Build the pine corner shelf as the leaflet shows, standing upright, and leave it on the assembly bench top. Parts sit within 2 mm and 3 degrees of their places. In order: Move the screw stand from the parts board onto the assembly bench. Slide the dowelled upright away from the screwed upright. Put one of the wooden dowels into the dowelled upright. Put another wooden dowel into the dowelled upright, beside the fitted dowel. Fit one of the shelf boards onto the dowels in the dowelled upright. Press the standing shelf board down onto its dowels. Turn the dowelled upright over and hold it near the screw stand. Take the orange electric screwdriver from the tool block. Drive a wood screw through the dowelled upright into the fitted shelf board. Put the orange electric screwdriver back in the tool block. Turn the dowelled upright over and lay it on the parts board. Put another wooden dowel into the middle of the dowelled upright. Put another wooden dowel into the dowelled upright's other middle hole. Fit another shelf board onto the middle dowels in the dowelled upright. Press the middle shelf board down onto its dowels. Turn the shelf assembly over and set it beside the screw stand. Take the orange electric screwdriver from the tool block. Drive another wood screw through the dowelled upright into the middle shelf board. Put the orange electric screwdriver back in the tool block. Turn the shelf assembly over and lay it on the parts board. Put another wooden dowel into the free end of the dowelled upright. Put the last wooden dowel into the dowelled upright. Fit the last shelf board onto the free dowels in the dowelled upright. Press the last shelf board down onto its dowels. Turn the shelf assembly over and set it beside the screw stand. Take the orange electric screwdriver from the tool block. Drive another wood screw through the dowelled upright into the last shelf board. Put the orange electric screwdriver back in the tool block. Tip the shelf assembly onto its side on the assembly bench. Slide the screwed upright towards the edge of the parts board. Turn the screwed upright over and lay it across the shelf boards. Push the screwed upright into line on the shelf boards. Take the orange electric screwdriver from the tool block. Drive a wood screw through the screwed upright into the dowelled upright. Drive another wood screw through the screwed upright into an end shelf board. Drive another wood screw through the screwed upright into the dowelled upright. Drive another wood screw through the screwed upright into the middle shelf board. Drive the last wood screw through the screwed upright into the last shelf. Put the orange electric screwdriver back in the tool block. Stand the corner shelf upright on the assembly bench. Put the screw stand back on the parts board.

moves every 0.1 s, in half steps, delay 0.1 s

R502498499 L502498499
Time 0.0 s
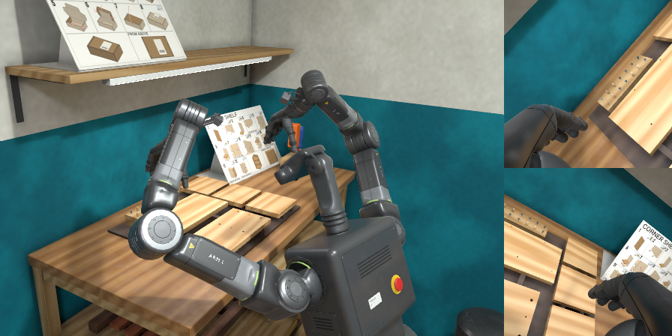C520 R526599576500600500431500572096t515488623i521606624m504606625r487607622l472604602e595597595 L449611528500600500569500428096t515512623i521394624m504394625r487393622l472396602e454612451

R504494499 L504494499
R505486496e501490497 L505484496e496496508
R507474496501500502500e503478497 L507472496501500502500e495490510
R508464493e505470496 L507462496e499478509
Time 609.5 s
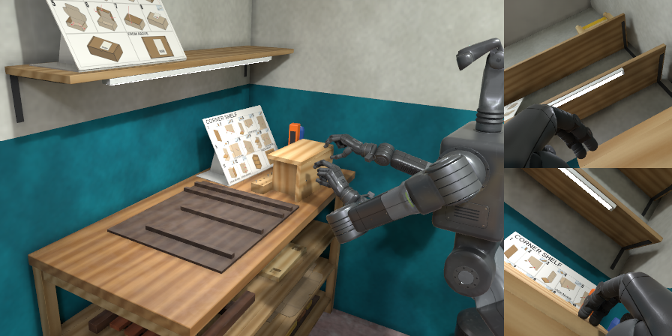C520 R587636685428557540453418532038t515521625i524573625m507574625r490540566l478539559e703646627 L568643634432517571514599491038t515480624i524427625m506427625r490460566l479461560e573641527

R503502497
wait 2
Ri500499499
Rm499494498
R501502497
R503502497
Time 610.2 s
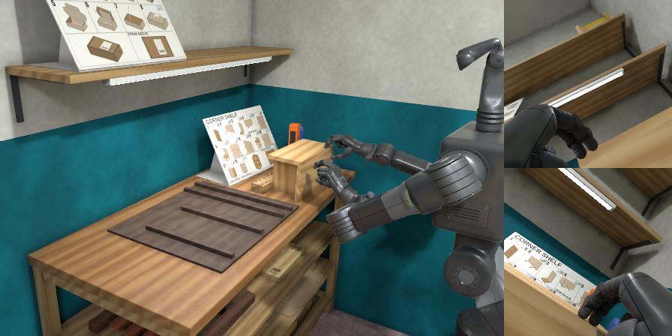C520 R588636685428557540453418532038t515521625i524573625m507574625r490540566l478539559e703646627 L568643634432517571514599491038t515480624i524427625m506427625r490460566l479461560e573641527

Ri500499500
Rm500493498
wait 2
R501502497
hold
R503502497
hold
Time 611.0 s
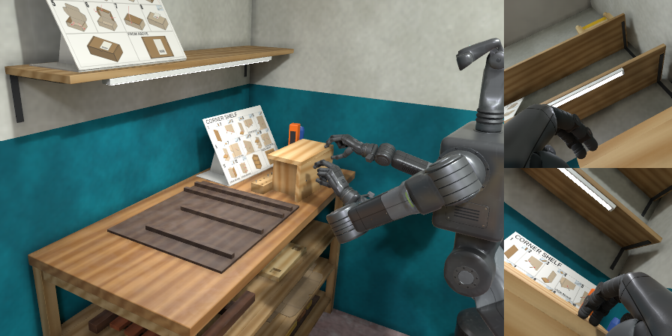C520 R588636685428557540453418532038t515521625i524573625m507574625r490540566l478539559e703646627 L568643634432517571514599491038t515480624i524427625m506427625r490460566l479461560e573641527

hold
Rm499493498
hold
Rm499492498
Ri499498499
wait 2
Ri500499500
R503502497
hold
R503504497
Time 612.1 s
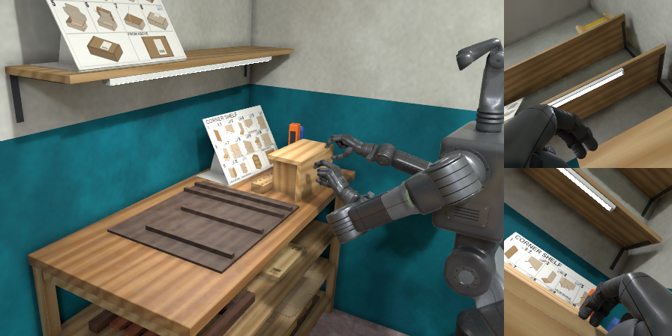C520 R588636685428557540453418532037t515521625i523573625m506573625r490540566l478539559e704646627 L568643634432517571514599491038t515480624i524427625m506427625r490460566l479461560e573641527

hold
Ri500499501m500493499
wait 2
Rm500493498
hold
R501500497t500498500i500501500m500494498 L502498495
R502488495500500500500t500493499i501508499m500501498 L521498482499500498500
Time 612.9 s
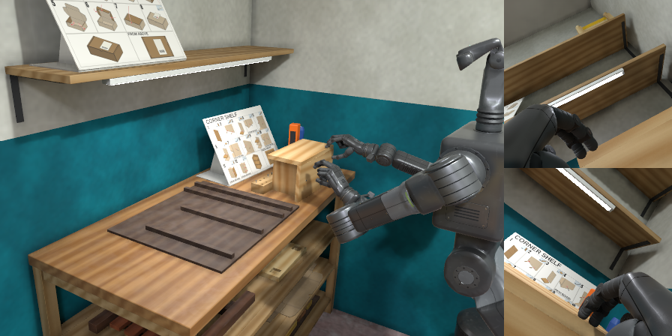C520 R589636685428557541453418532037t515520625i523573626m506573626r490540566l478539559e704646627 L568643634432517571514599491038t515480624i524427625m506427625r490460566l479461560e573641527

R508474493t500488500i501515499m501509499 L538494464497500497500
R522462484t500486500i500516499m501517500 L529482435489502493500
R535460473499502498500i500509500m500515501 L504470414483504487500e444498430
R541460471495506491500 L478462404480504484500e432486418
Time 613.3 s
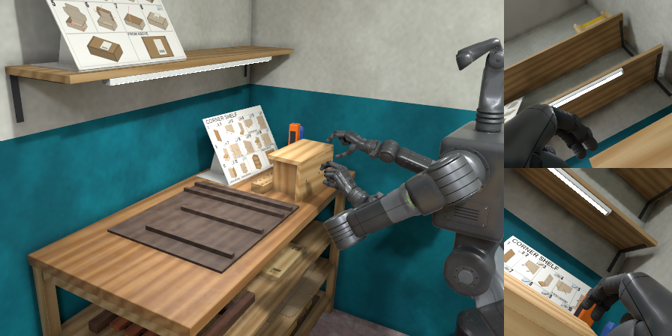C520 R592631683428557540453418532063t515508625i524588625m507584625r490540566l478539559e706645627 L573641625433523571518597485038t515480624i524427625m506427625r490460566l479461560e570643522

R542460475489510487500 L459458406480504484500e432476413
R539460484487512486500 L448456410480504484500e435466410
R536464488486514484500 L445456413479504482500e439456409
R534466488488514483500 L441456414477504482500e443448408
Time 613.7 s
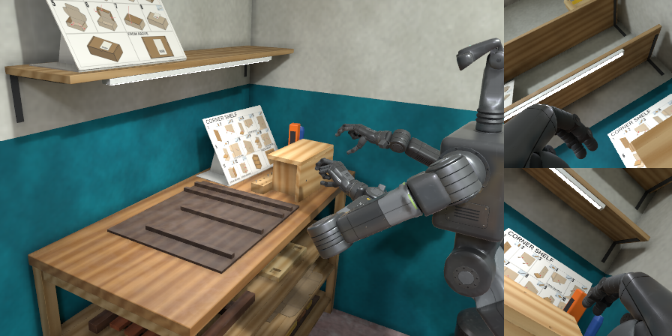C520 R601624679437566541449425542069t515504625i524589625m506589625r490540566l478539559e713640629 L565634605439542567529591470038t515480624i524427625m506427625r490460566l479461560e556639503

R533466486488514483500 L439456415477504482500e448440404
R532466487485514482500 L435456416479504482500e455430399
R532464489485516482500 L436458418480504484500e462422397
R534466488485516482500 L434458419477504482500e472414393
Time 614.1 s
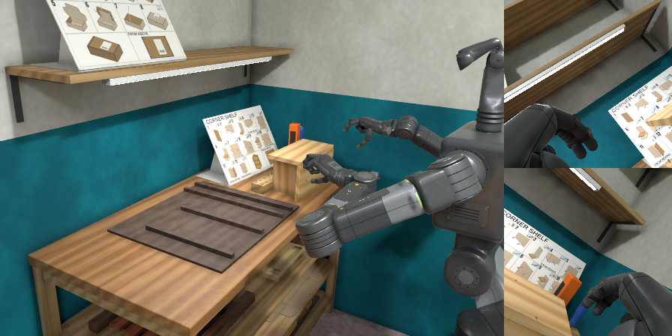C520 R608618676450577539445436554069t515504625i524589625m506589625r490540566l478539559e715633633 L552626588448560561539580455038t515480624i524427625m506427625r490460566l479461560e545626483

R534468488486514484500 L433458417477504482500e485410389
R534466488486514484500 L432458420477504482500
R532468489487514481500 L435460421477504482500
R530466490488514483500 L433458422479504482500
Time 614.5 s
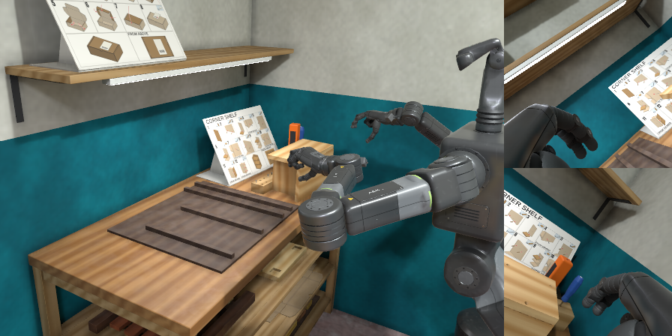C520 R616612674464586536445449566069t515504625i524589625m506589625r490540566l478539559e714626638 L538618571458575551546566441038t515480624i524427625m506427625r490460566l479461560e542608460

R530470490488512483500 L433460422479504482500
R528472490488512485500 L441464425479504482500
R523472494490510489500 L445464432480504484500
R515474495493508492500 L458472445485504486500
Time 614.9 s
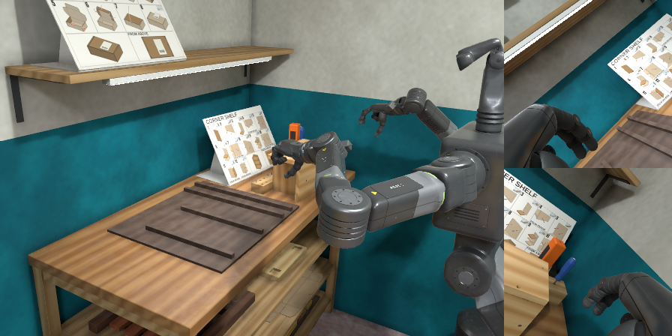C520 R622606672477592531446461575069t515504625i524589625m506589625r490540566l478539559e710619643 L525610554469586540552551431038t515480624i524427625m506427625r490460566l479461560e548594441

R509476497496504493500 L469478458488502489500
R506482498 L483488476
hold
hold
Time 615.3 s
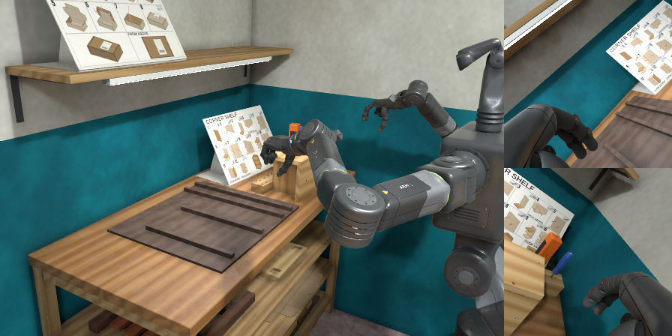C520 R624602671481594529447466577069t515504625i524589625m506589625r490540566l478539559e707616645 L520607547475591534553542427038t515480624i524427625m506427625r490460566l479461560e551591435

hold
L502500499
hold
R501500502
hold
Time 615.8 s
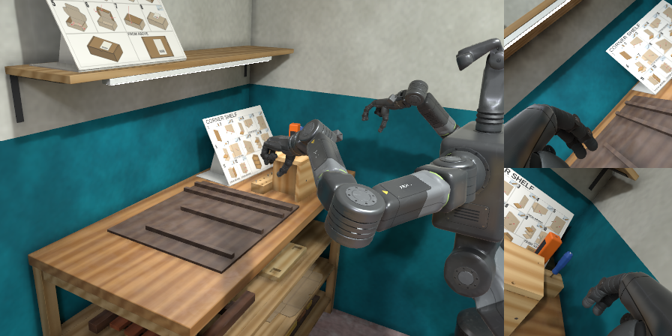C520 R624602671481594529447466577069t515504625i524589625m506589625r490540566l478539559e707616645 L520607547475591534554542427038t515480624i524427625m506427625r490460566l479461560e551591435

R501500502
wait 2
R500498500
B504501502
B514503509
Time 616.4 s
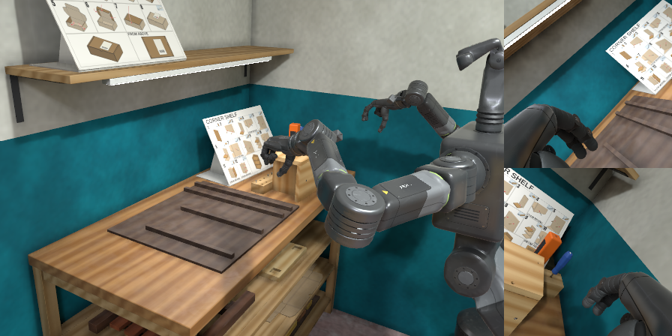C520 R624602672481594529447466577069t515504625i524589625m506589625r490540566l478539559e707616645 L520607547475591534554542427038t515480624i524427625m506427625r490460566l479461560e551591435

B529506518
B542508525
B551510530
B553511532
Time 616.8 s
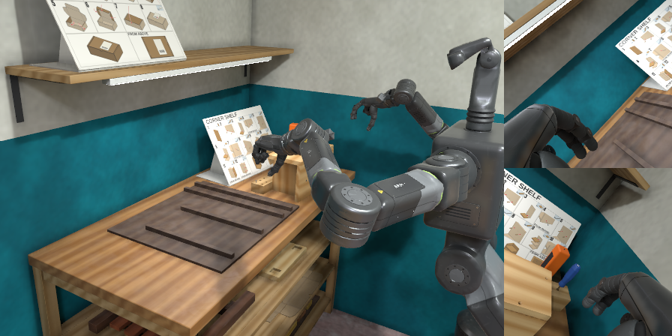C520 R609602675479594528444465575069t515504625i524589625m506589625r490540566l478539559e691616652 L511606545473590533557543430038t515480624i524427625m506427625r490460566l479461560e545591436

B552511531
B543509526
B530506519
B515503510
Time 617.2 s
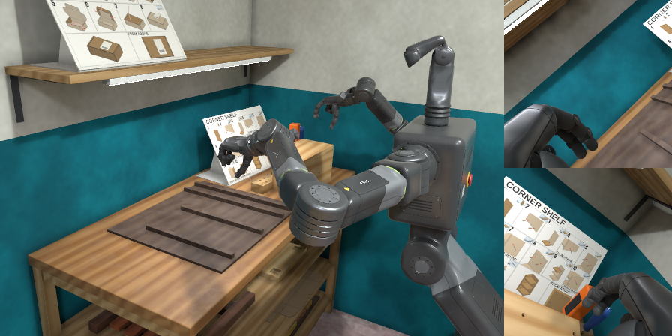C520 R574603680478594526437466570069t515504625i524589625m506589625r490540566l478539559e660616664 L487608542471591530563542435038t515480624i524427625m506427625r490460566l479461560e534591436

hold
hold
hold
hold
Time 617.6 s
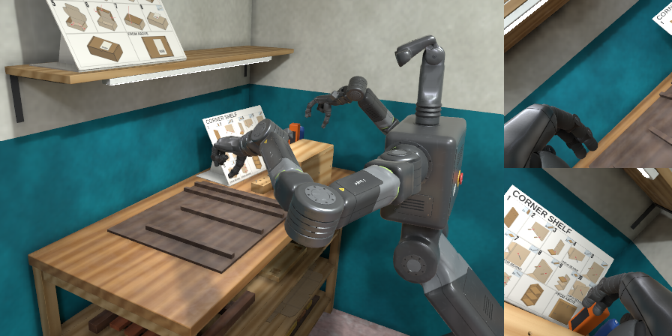C520 R570602680477594526436465568069t515504625i524589625m506589625r490540566l478539559e655615666 L485606540470590530564543436038t515480624i524427625m506427625r490460566l479461560e533591435

hold
hold
hold
hold
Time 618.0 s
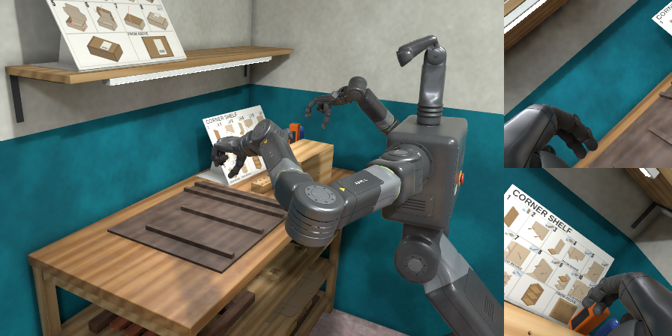C520 R569602680477594526436466569069t515504625i524589625m506589625r490540566l478539559e654616666 L484607541470591530564542436038t515480624i524427625m506427625r490460566l479461560e532591435

R495506510496496493500
R485514524489490487500
R474520536485486482500
R468524543482484479500
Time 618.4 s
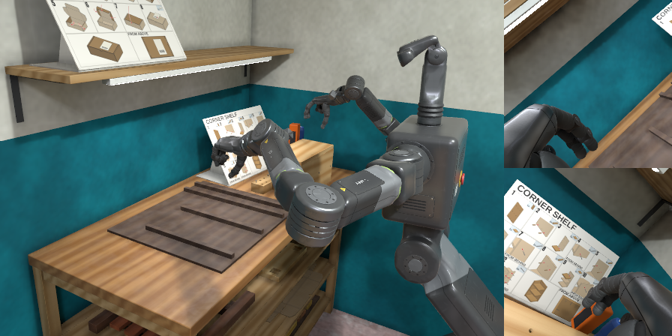C520 R568604682481596521432471568069t515504625i524589625m506589625r490540566l478539559e652615666 L485607540470591530564542436038t515480624i524427625m506427625r490460566l479461560e532591435

R466526548481484477500
R466530548481482475500
R469534546481482475500
R471538544479482476500
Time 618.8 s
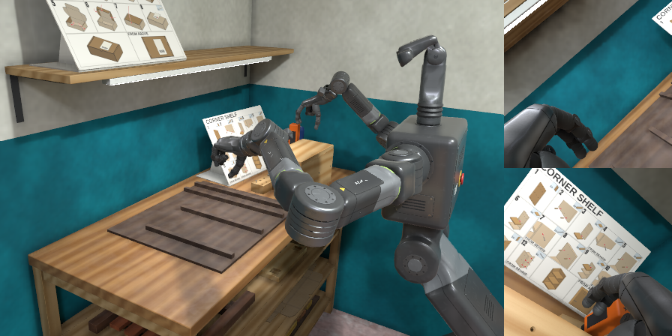C520 R561610691496600506421493561069t515504625i524589625m506589625r490540566l478539559e642613667 L485607541470591530564542436038t515480624i524427625m506427625r490460566l479461560e532591435

R476540534481484477500
R481542525484486478500
R492542513488490485500
R498536505493494492500
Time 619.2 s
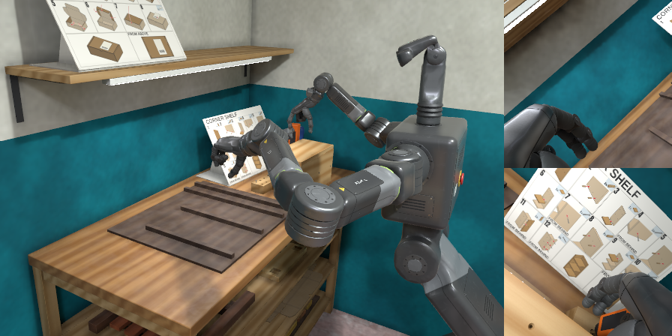C520 R556619698514599493415516550069t515504625i524589625m506589625r490540566l478539559e630609666 L485607541470591530564542436038t515480624i524427625m506427625r490460566l479461560e532591435

R503522501
hold
hold
hold
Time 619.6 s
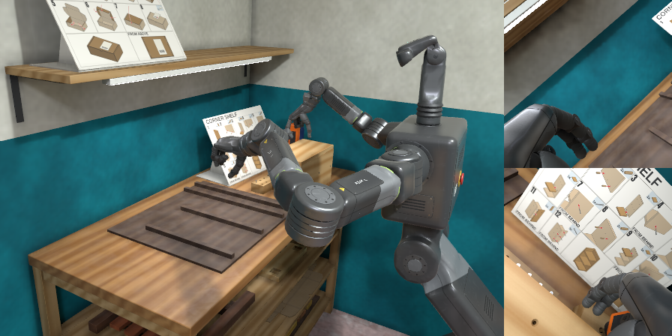C520 R556624699518598490414521547069t515504625i524589625m506589625r490540566l478539559e629610666 L485607541470591530564542436038t515480624i524427625m506427625r490460566l479461560e532591435

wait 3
R503496497
hold
hold
R502498499
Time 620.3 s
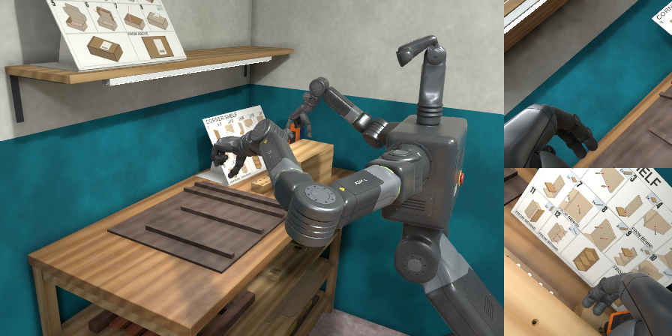C520 R556624699518598490414520547069t515504625i524589625m506589625r490540566l478539559e629610666 L485607541470591530564542436038t515480624i524427625m506427625r490460566l479461560e532591435

hold
R502504499
R502516499
R502526499
R502528499 L502498499
R505524496
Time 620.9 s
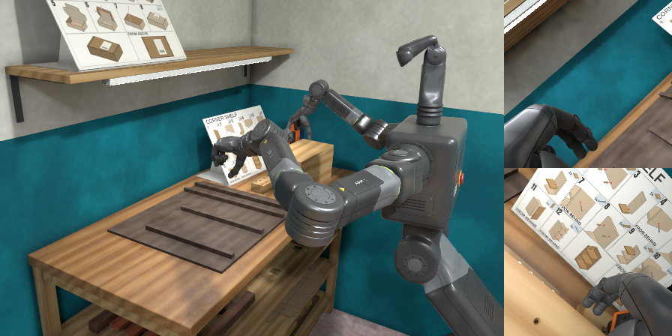C520 R556627699518598490414521547069t515504625i524589625m506589625r490540566l478539559e630612665 L485607541470591530564542436038t515480624i524427625m506427625r490460566l479461560e532591435

R510518492
R510510492
R507502496500498500500
hold
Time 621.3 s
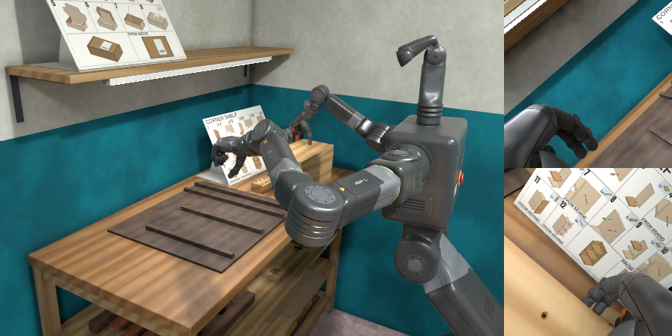C520 R557632698518598490414520547070t515504625i524589625m506589625r490540566l478539559e633615665 L485607541470591530564542436038t515480624i524427625m506427625r490460566l479461560e532591435

Ri499500500
hold
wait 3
R503498497
hold
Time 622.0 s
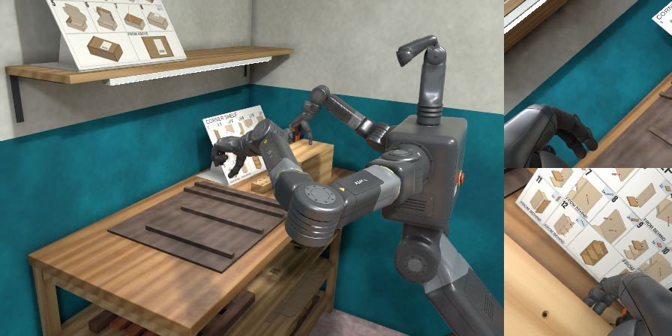C520 R557632698518598490414521547070t515504625i523590625m506589625r490540566l478539559e633615665 L485607541470591530564542436038t515480624i524427625m506427625r490460566l479461560e532591435

hold
Ri501499500
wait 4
R504496499
hold
hold
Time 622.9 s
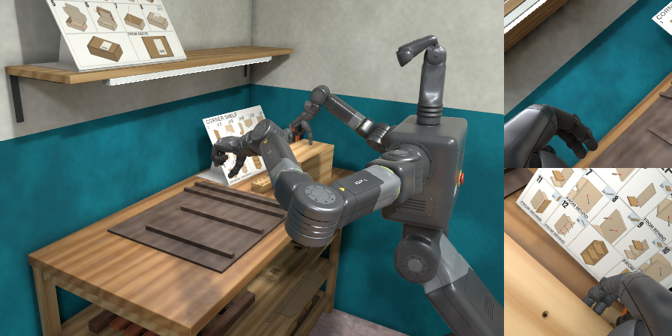C520 R558632698518598490414521547070t515504625i524589625m506589625r490540566l478539559e633615665 L485607541470591530564542436038t515480624i524427625m506427625r490460566l479461560e532591435

Ri499500500
hold
hold
R503498497
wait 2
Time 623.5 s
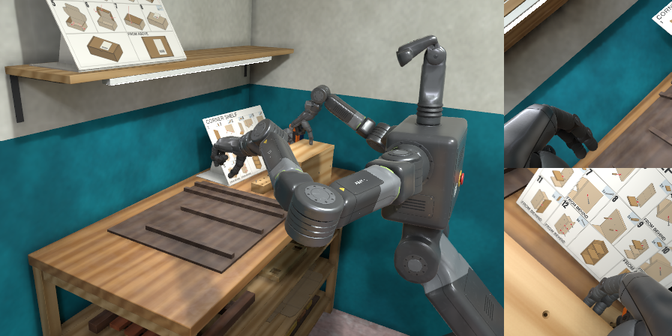C520 R558632698518598490414521547070t515504625i523589625m506589625r490540566l478539559e634615665 L485607541470591530564542436038t515480624i524427625m506427625r490460566l479461560e532591435

Ri501500500
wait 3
R504498499
hold
R503498497
Ri499499500
hold
hold
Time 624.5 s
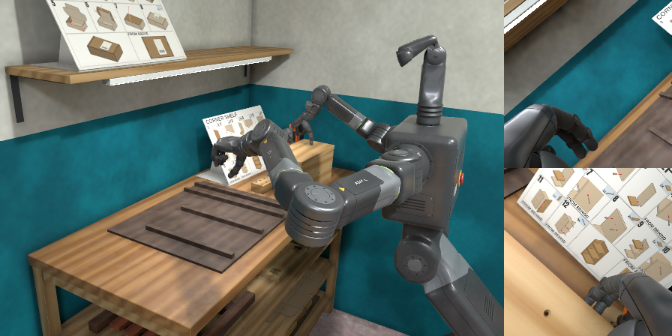C520 R558632697518598490414521547070t515504625i523590625m506589625r490540566l478539559e634615665 L485607541470591530564542436038t515480624i524427625m506427625r490460566l479461560e532591435

Ri500498500
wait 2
R499482503i500498501
R496464501
R504454488504500507500
R517456471509500514500i500500499
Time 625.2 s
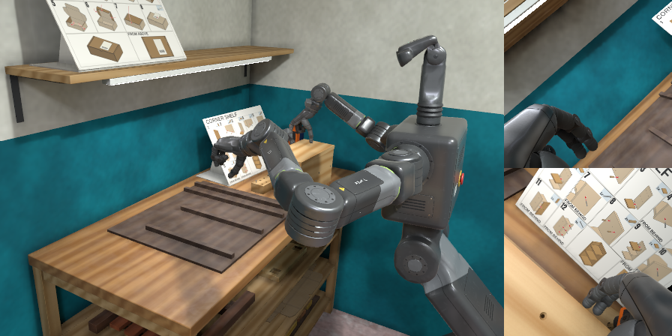C520 R558628698518598490414521547069t515504625i523589626m506589625r490540566l478539559e632613665 L485607541470591530564542436038t515480624i524427625m506427625r490460566l479461560e532591435

R531472455512500523500i500501499
R536488443515498531500
R537500436515498533500
R537500436516498535500
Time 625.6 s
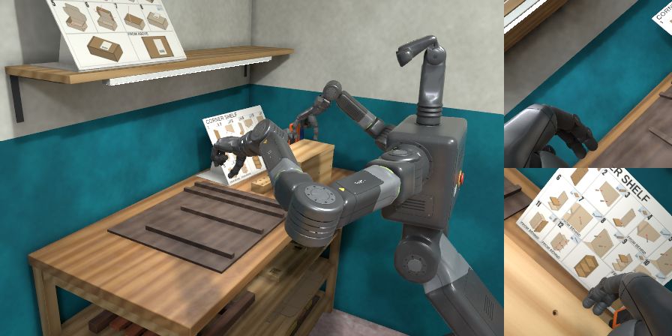C520 R562623690503600499412503547069t515504625i523589625m506589625r490540566l478539559e645617665 L485607541470591530564542436038t515480624i524427625m506427625r490460566l479461560e532591435

R537502435518496534500
R534504438517496532500
R524520447513498525500
R517538464508498518500
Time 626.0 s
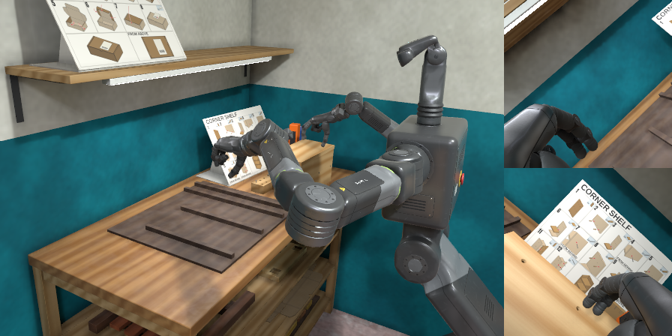C520 R569623677478597512414475544070t515504625i523589625m506589625r490540566l478539559e668622661 L485607541470591530564542436038t515480624i524427625m506427625r490460566l479461560e532591435

R507544483503498509500
R501540496
R497524503
R499510503
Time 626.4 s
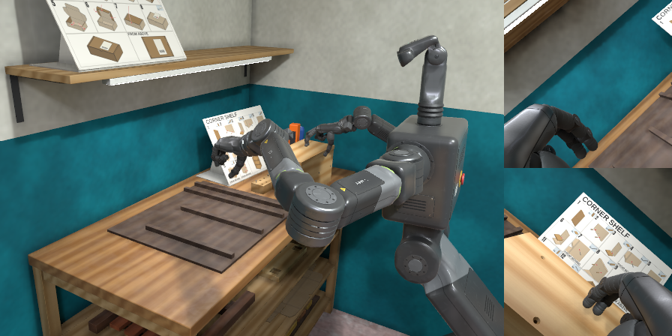C520 R570631672469594515416466542070t515504625i523589625m506589625r490540566l478539559e676628655 L485607541470591530564542436038t515480624i524427625m506427625r490460566l479461560e532591435

hold
hold
R499500504
R499500509
R499500511
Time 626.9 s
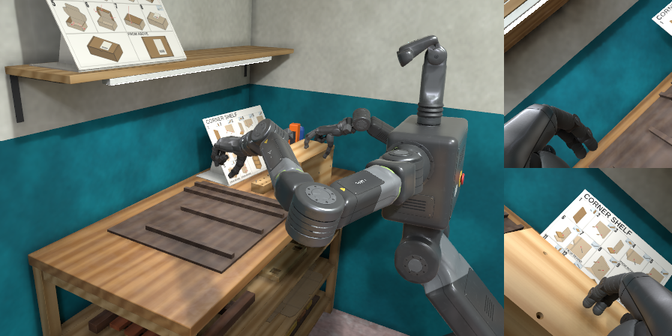C520 R570632673470594515416466542070t515504625i523589625m506589625r490540566l478539559e676629655 L485607541470591530564542436038t515480624i524427625m506427625r490460566l479461560e532591435

R499500511
R498500511
R492500509
hold
